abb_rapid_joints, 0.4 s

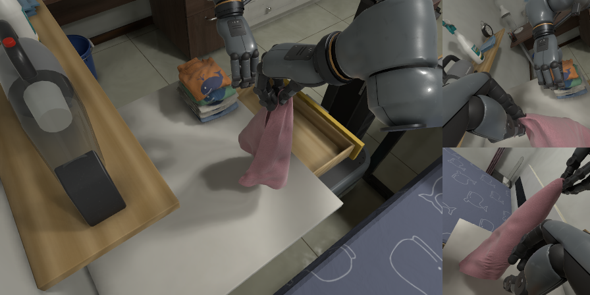R joints 33 38 -35 120 62 -69 -8, 508 3 991, 5 14 -99, 33 93 15, 17, tips 17 30 124, 25 64 125, 6 63 125, -14 64 121. L joints 51 62 -33 81 -71 78 134, 576 173 1114, -4 -12 -99, -34 93 -10, 0, tips 15 -40 124, 24 -52 125, 6 -50 126, -13 -47 121. Torso joints 688. Base. Camera 879 423 1496, -34 -47 -82, -81 58 0
T_ROB_R: MoveAbsJ [32.7,37.6,-35.3,120.1,62.4,-69.3,-8.4], vmax, fine, tool0;
T_ROB_R: g_MoveTo 17.1;
T_ROB_R: Set_thumb [16.7,29.8,123.7];
T_ROB_R: Set_index [25.0,63.5,124.8];
T_ROB_R: Set_middle [5.6,63.4,124.6];
T_ROB_R: Set_ring [-14.1,63.8,120.8];
T_ROB_L: MoveAbsJ [51.4,62.0,-32.8,80.7,-71.1,78.0,133.7], vmax, fine, tool0;
T_ROB_L: g_MoveTo 0.0;
T_ROB_L: Set_thumb [14.8,-40.4,124.5];
T_ROB_L: Set_index [23.9,-51.5,125.3];
T_ROB_L: Set_middle [5.6,-50.4,125.6];
T_ROB_L: Set_ring [-12.6,-47.2,121.4];
Set_torso [687.8];
Set_base [0.0,0.0,0.0];

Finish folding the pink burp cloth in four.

T_ROB_R: MoveAbsJ [32.4,38.1,-34.9,121.0,62.0,-69.5,-7.5], vmax, fine, tool0;
T_ROB_R: g_MoveTo 30.0;
T_ROB_R: Set_thumb [16.8,23.8,123.7];
T_ROB_R: Set_index [25.7,69.7,124.9];
T_ROB_R: Set_middle [5.6,69.9,124.8];
T_ROB_R: Set_ring [-14.3,69.7,120.9];
T_ROB_L: MoveAbsJ [52.1,62.1,-32.8,80.7,-71.0,78.4,134.2], vmax, fine, tool0;
T_ROB_L: Set_thumb [19.2,-65.9,114.1];
T_ROB_L: Set_index [22.9,-36.2,119.1];
T_ROB_L: Set_middle [5.6,-42.7,121.8];
T_ROB_L: Set_ring [-12.1,-47.1,121.3];
Set_base [0.1,0.0,0.0];
